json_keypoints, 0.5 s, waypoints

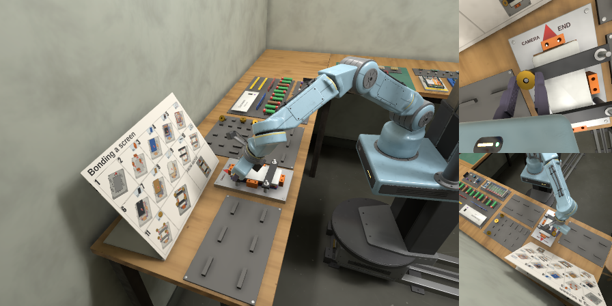R 673 371 60, 44 -15 -89, -33 -94 0, 27. Base. Camera 582 1011 619, 15 -79 -60, -99 -17 -3
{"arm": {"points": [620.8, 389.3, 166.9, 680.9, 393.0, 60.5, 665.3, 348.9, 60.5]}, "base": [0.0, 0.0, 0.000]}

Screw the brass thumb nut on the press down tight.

{"arm": {"points": [620.6, 389.6, 167.9, 679.1, 388.5, 61.5, 666.4, 353.3, 61.5]}}
